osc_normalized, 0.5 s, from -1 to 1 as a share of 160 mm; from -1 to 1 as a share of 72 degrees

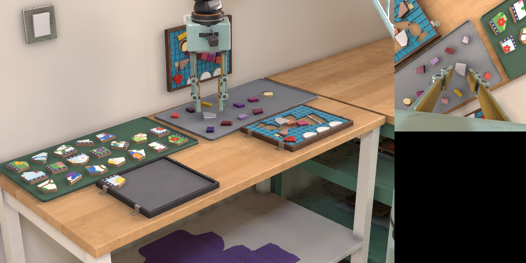R 750 75 50, 0 0 -100, 62 79 0, 50. Camera -598 1236 723, 71 -58 -39, -64 -76 -2

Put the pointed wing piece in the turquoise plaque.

[-0.003, 0.000, -0.059, 0.000, 0.000, 0.000, 0.44]
